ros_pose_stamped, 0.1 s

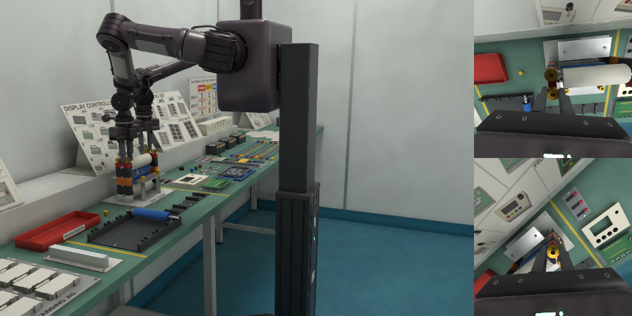R 555 -110 181, 0 0 -100, -57 -82 0, 22. L 518 69 181, 0 0 -100, -18 -98 0, 22. Base. Camera -420 1302 525, 37 -90 -22, -93 -38 -1
right_pose: {position: {x: 0.5550, y: -0.1101, z: 0.1813}, orientation: {x: -0.954, y: 0.301, z: 0.001, w: 0.001}}
right_gripper: {position: 0.0222}
left_pose: {position: {x: 0.5177, y: 0.0686, z: 0.1808}, orientation: {x: 0.996, y: -0.090, z: -0.002, w: 0.000}}
left_gripper: {position: 0.0222}
base: {forward: 0.0000, left: 0.0000, turn_left: 0.000}

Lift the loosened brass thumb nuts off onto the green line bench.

right_pose: {position: {x: 0.5546, y: -0.1095, z: 0.1816}, orientation: {x: -0.987, y: 0.163, z: 0.002, w: 0.001}}
right_gripper: {position: 0.0122}
left_pose: {position: {x: 0.5172, y: 0.0674, z: 0.1811}, orientation: {x: 0.999, y: 0.054, z: -0.002, w: 0.000}}
left_gripper: {position: 0.0122}
base: {forward: 0.0002, left: -0.0001, turn_left: 0.000}
